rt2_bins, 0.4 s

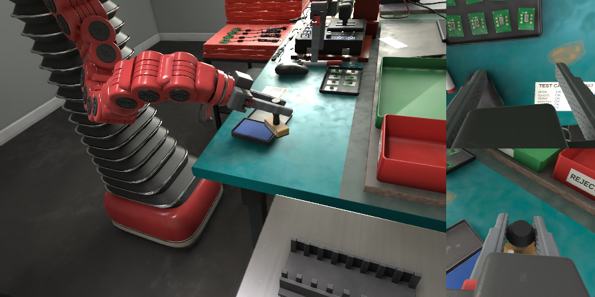R 687 -216 106, 70 51 -50, 59 -81 0, 28. L 707 84 114, 0 0 -100, 0 -100 0, 80. Camera 832 -756 450, -39 68 -62, 91 40 -13

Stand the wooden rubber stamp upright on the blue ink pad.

0 97 145 122 129 127 172 254 128 128 128 128 128 128 0
